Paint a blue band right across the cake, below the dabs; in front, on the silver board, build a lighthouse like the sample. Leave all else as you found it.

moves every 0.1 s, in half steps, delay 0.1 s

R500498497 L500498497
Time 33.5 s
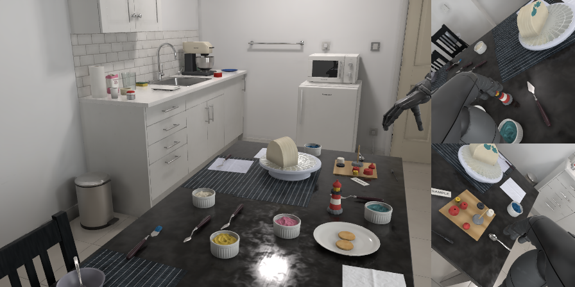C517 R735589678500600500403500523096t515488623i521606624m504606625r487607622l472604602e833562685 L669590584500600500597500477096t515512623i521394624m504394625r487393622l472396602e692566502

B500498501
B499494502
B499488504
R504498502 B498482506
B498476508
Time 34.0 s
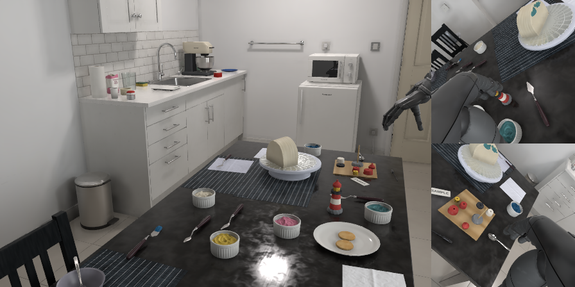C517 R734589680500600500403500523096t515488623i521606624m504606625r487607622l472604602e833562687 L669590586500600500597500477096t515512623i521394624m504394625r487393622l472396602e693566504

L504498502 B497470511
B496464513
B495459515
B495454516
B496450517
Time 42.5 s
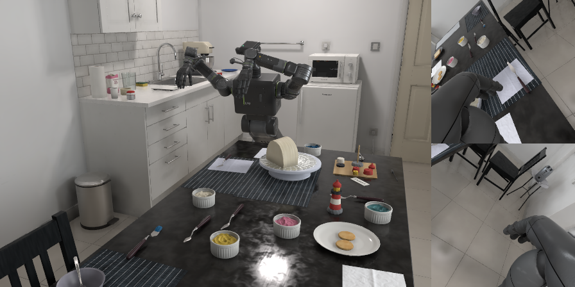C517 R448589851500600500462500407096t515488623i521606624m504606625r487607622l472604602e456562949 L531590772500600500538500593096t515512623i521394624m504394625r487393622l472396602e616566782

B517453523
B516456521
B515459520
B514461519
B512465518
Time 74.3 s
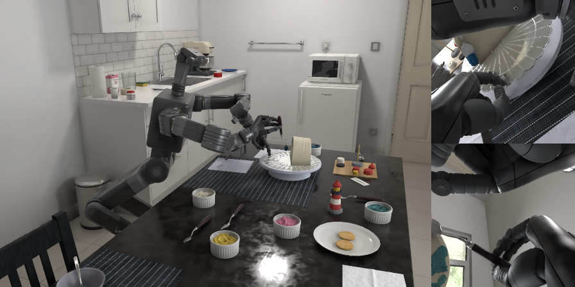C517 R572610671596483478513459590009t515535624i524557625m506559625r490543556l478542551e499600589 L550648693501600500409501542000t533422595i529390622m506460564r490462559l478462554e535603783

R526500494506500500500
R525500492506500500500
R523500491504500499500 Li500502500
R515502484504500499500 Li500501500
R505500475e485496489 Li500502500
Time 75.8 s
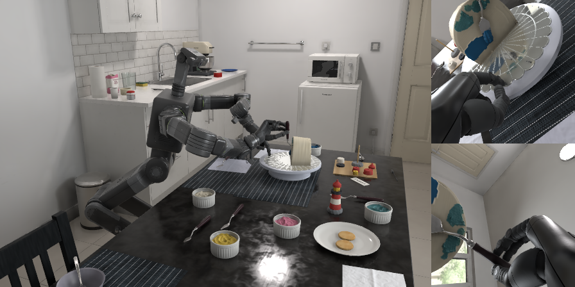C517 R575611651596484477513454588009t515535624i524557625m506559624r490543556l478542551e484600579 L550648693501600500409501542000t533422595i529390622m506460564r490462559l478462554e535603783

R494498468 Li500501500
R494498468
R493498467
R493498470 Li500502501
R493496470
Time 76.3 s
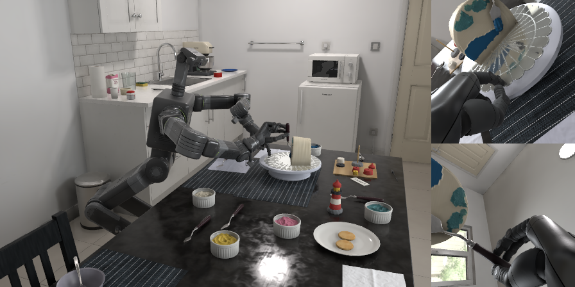C517 R574611643596484477513454588009t515535624i524557625m506559624r490543556l478542551e476601576 L550648693501600500409501542000t533422595i529390621m506460564r490462559l478462554e535603783

R494496468
R494498468
R494498471 Li500502500
R491496471
R485492473
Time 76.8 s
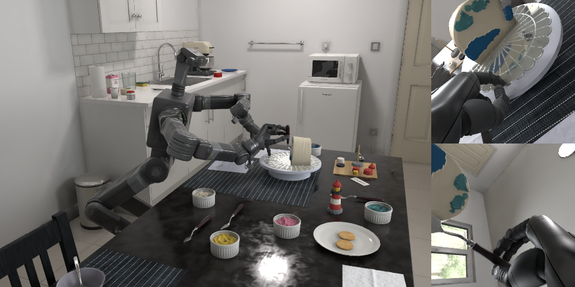C517 R573611635596484477513454588009t515535624i524557625m506559624r490543556l478542551e469601574 L550648693501600500409501542000t533422595i529390621m506460564r490462559l478462554e535603783

R472484479 Li499502501
R454474489
R460464508505490503500
R490454532516476510500
R528448555527466516500
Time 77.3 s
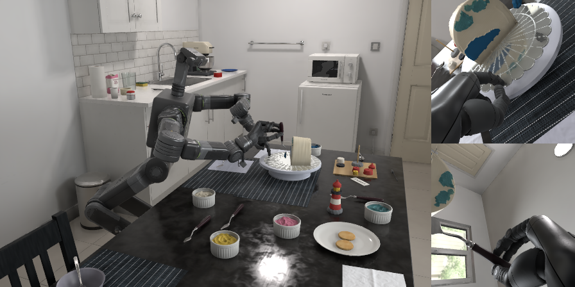C517 R566604634598488484508450586009t515535624i524557625m506559624r490543556l478542551e458601572 L550648693501600500409501542000t533422595i529390621m506460564r490462559l478462554e535603783

R554450573531462521500e573474512 L500502503
R567454585531460524500
R576458593528460526500
R580466597523464527500
R580474600516472525500e611472550 L498500501
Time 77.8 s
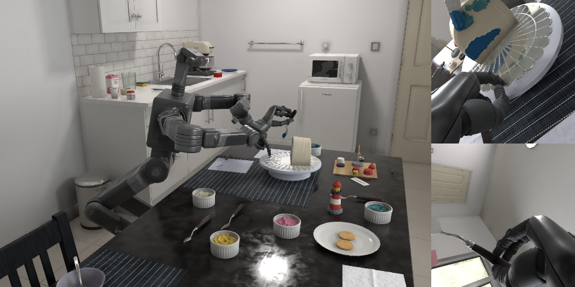C517 R584595656598510517495430572009t515535624i524557625m506559624r490543556l478542551e480594578 L550648693501600500409501542000t533422595i529390621m506460564r490462559l478462554e535603783

R581484605512478524500e607468559
R582492606505484522500e606472570
R579502606500490518500e600478578
R578512607494496515500e595480587 Li500502501
R576522608489500512500e588472598
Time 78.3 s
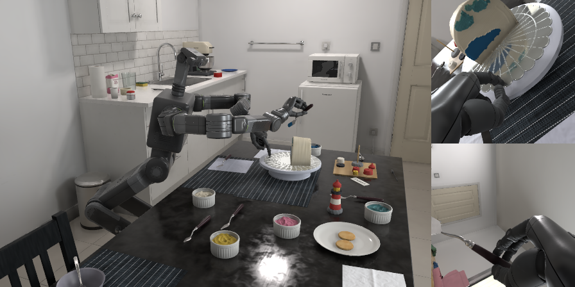C517 R604594683591527530499427568009t515535624i524557625m506559624r490543556l478542551e507587597 L550648693501600500409501542000t533422595i528390621m506460564r490462559l478462554e535603783

R575532607484506509500e582470609
R572540607478510505500e575466623
R571550608471514503500e567464637
R567554603469518500500e556466649
R563558596467520499500e543484650
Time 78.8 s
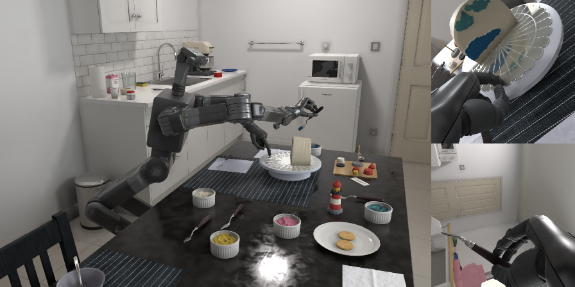C517 R623606710592536517509441581009t515535624i524557625m506559624r490543556l478542551e524579628 L550648693501600500409501542000t533422595i529390622m506460564r490462559l478462554e535603783

R553552581469518497500e534508633 Li501502500
R538540560475514498500e520520598
R520526533483510499500e510516562
R508512512
Li499503501
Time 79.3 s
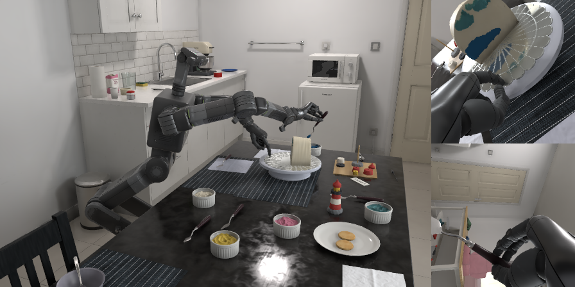C517 R632615723593537500517457588009t515535624i524557625m506559624r490543556l478542551e529580650 L550648693501600500409501542000t533422595i530390621m506460564r490462559l478462554e535603783

R497498497500500500500
hold
R499502498 Li499504502
R497518500
R497538500e508548488
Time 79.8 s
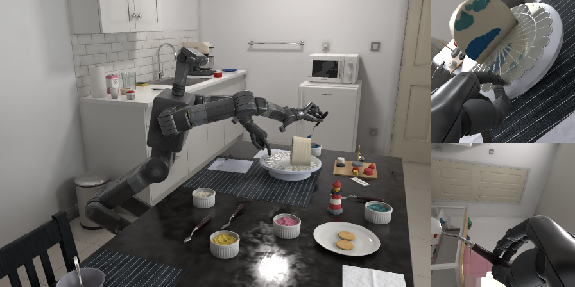C517 R632616723593537500517457588009t515535624i524557625m506559624r490543556l478542551e529582650 L550648693501600500409501542000t533422595i529390621m506460564r490462559l478462554e535603783

R496554498e513568484 Li499503501
R499564496e510574487
R500556497
R506542498
R513522497
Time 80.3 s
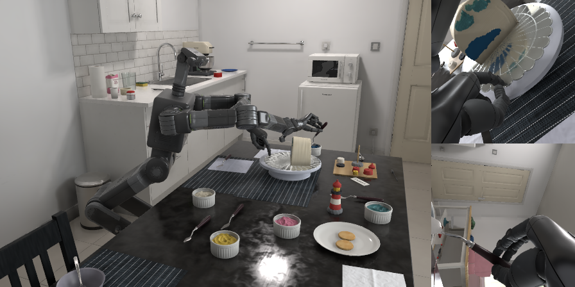C517 R632630722593537500517457588009t515535624i524557625m506559624r490543556l478542551e531596648 L550648693501600500409501542000t533422595i528390621m506460564r490462559l478462554e535603783

R520508496
R525498495
R525496495
R520488496
R515476496
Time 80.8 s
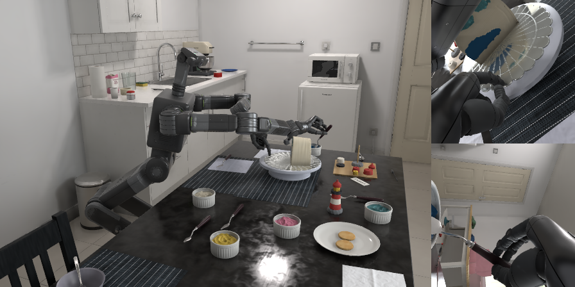C517 R639631721593537500517457589009t515535624i524557625m506559624r490543556l478542551e531602651 L550648693501600500409501542000t533422595i528390621m506460564r490462559l478462554e535603783

R507460496
R502448499 Li500503501
R496442501
R494444500
R491446492502498499500
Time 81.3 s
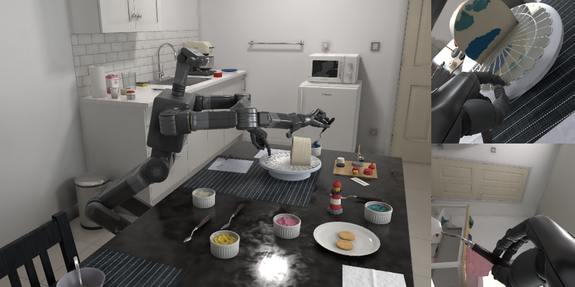C517 R640619721593537500517457588009t515535624i524557625m506559624r490543556l478542551e531595651 L550648693501600500409501542000t533422595i529390621m506460564r490462559l478462554e535603783

R486450480504496499500e495470470 Li500502502
R477456464506492498500e493484443 L497502500
R469460451508490494500
R461466441509488492500
R457470440509490492500 L497500500
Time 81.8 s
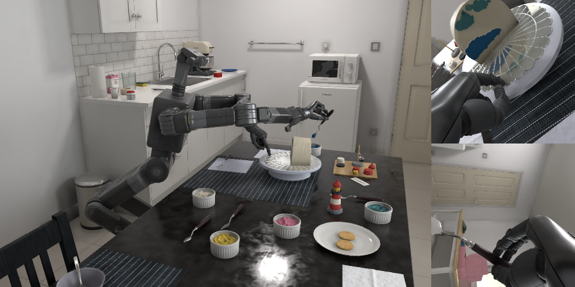C517 R635610714594534507511452587009t515535624i524557625m506559624r490543556l478542551e530590640 L550648693501600499409501542000t533422595i529390622m506460564r490462559l478462554e535603783

R452472441509490492500 Li500502500
R451474445508492491500 L498502501
R449478446508494491500 Li500501500
R446480449507496489500e465526430 L498500501i500501500
R443486448507498489500e462522433 Li500502500
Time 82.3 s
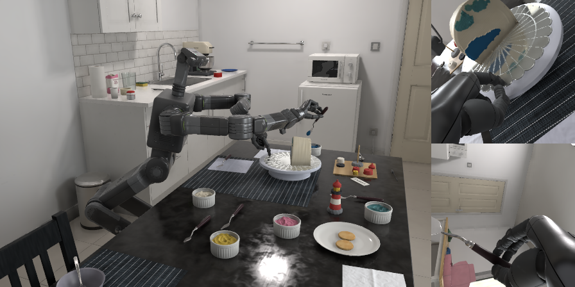C517 R622603697595525516500445584009t515535624i524557625m506559624r490543556l478542551e521598614 L550648693501600500409501542000t533422595i529390622m506460564r490462559l478462554e535603783

R443488451505498488500e461518439 Li500502500
R440494454504500489500e459514443
R440494457502504487500 L498500501
R438498461500508487500 Li500502501
R435506463498510486500 Li500502501
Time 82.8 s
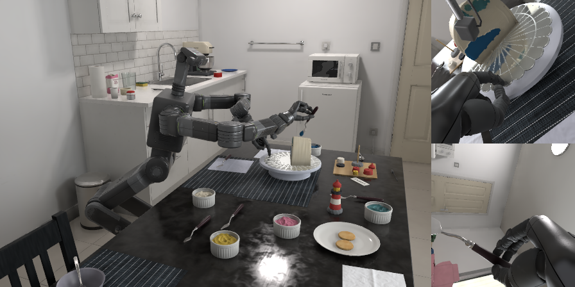C517 R607601685598514515496443582009t515535624i524557625m506559624r490543556l478542551e510600599 L550648693501600500409501542000t533422595i529390621m506460564r490462559l478462554e535603783

R433504465497510484500
R434508469497512484500e462504464
R434512472496516485500e466502469
R431514474494518484500e468506475 Li499502501
R432518476493520485500e471512478
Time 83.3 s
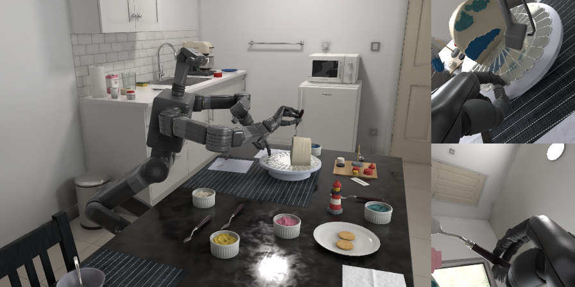C517 R590604676600501502499446584009t515535624i524557625m506559624r490543556l478542551e500601589 L550648693501600500409501542000t533422595i529390621m506460564r490462559l478462554e535603783

R432518479491522484500e476516484
R432524484490524485500e484516487
R433522486490526485500
R441524489490524488500 Li500503501
R452520493491520489500
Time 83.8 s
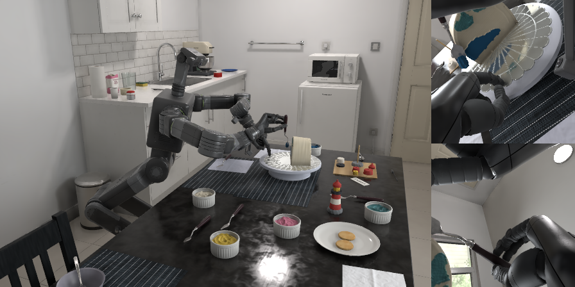C517 R574609671598488482510453587009t515535624i524557625m506559624r490543556l478542551e496606586 L550648693501600500409501542000t533422595i528390621m506460564r490462559l478462554e535603783

R473510496495512494500
R490502501
hold
hold
hold
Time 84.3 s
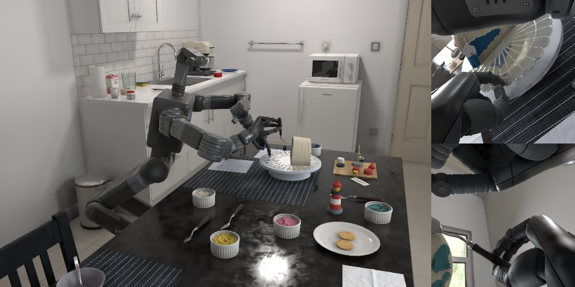C517 R570611670596485477513454588009t515535624i524557625m506559624r490543556l478542551e496607587 L550648693501600500409501542000t533422595i529390621m506460564r490462559l478462554e535603783

hold
R498496507499500498500 Li500502501
hold
hold
hold
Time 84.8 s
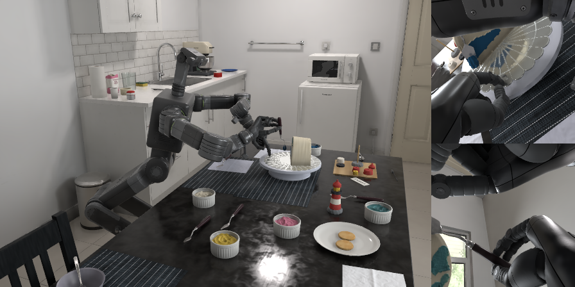C517 R570610670596484478513455588009t515535624i524557625m506559624r490543556l478542551e496608587 L550648693501600500409501542000t533422595i529390621m506460564r490462559l478462554e535603783

R505498493
R511500485
R514498480500502497500t502514496i498491497m500494497
R516498479
R516498479499502498500
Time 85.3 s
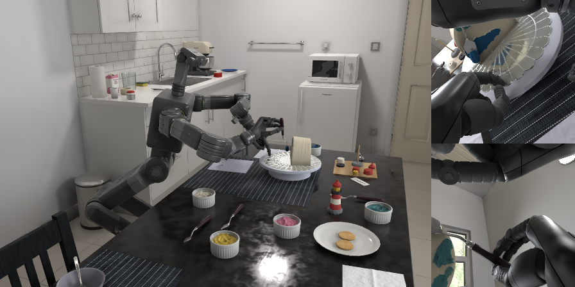C517 R573611666596483477513454588009t515534624i524557625m506559624r490543556l478542551e494608586 L550648693501600500409501542000t533422595i529390622m506460564r490462559l478462554e535603783

R516498479499502498500e492492494
R513498478e490494495
R513498478500500497500e489494493
R506498474
R498498473 Li500502500
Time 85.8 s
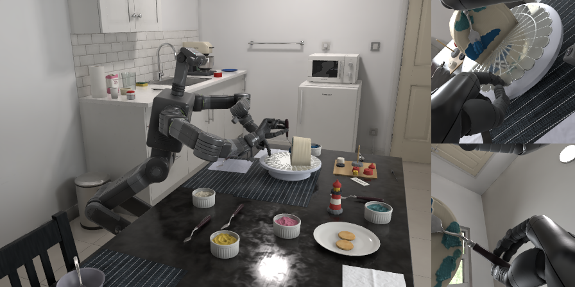C517 R577611660595482476513454588008t515534624i524557625m506558624r490543556l478542551e491606584 L550648693501600500409501542000t533422595i529390622m506460564r490462559l478462554e535603783

R493498470
R493498470
R494496468
R495496470 Li499503501
R493498470499502498500 Li499504501
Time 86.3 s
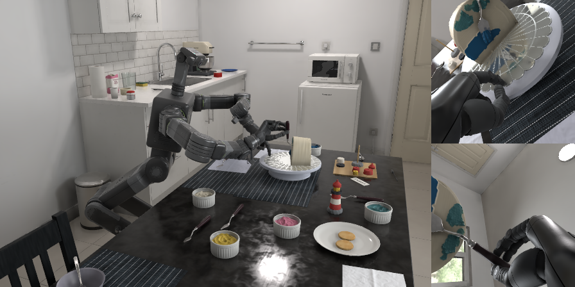C517 R576611652595482476513454588008t515534624i524557625m506558624r490543556l478542551e483606579 L550648693501600500409501542000t533422595i529390621m506460564r490462559l478462554e535603783

R493498470 Li499504502
R494498471
R494498468 Li500504502
R493498470 Li500503501
R493498470m500495498
